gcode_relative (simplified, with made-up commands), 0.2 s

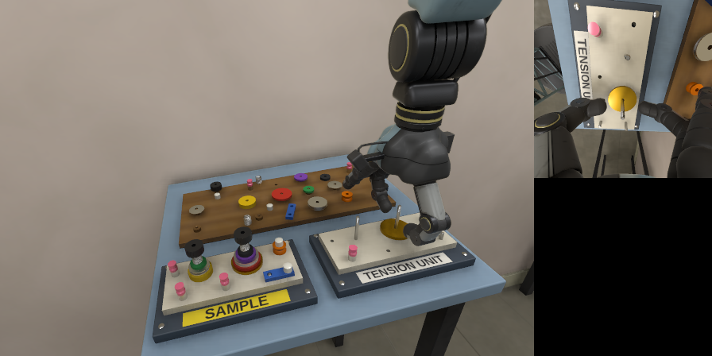R 447 -222 51, 2 -1 -100, 85 -52 2, 49, tips 0 -38 159, 30 121 160, 0 34 161, -30 120 161. Base. Camera 307 201 382, 64 -59 -50, -71 -70 -8

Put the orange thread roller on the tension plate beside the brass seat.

G91 G1 X9.0 Y-3.6 Z31.5 A0.0 B0.0 C-1.7 S30.6
M100 (thumb) 0.0 7.4 -0.2
M100 (middle) 0.0 -6.9 -0.4
